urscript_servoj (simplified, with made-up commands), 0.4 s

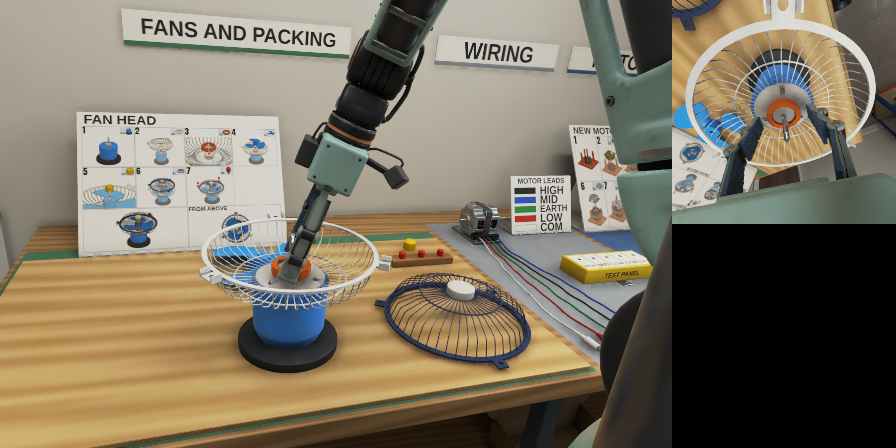R joints -32 22 -17 111 36 46 -93, 462 229 155, 4 34 -94, -100 9 0, 78. Torso joints 329. Base. Camera -163 246 447, 93 -11 -36, -9 -99 7
servoj([-0.5631, 0.3800, -0.3042, 1.9416, 0.6231, 0.7991, -1.6245])
rq_move(112)
set_torso([0.329])
set_base([0.000, 0.000, 0.0000])

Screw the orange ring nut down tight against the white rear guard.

servoj([-0.5462, 0.4745, -0.2259, 1.7435, 0.3744, 0.9987, -1.9462])
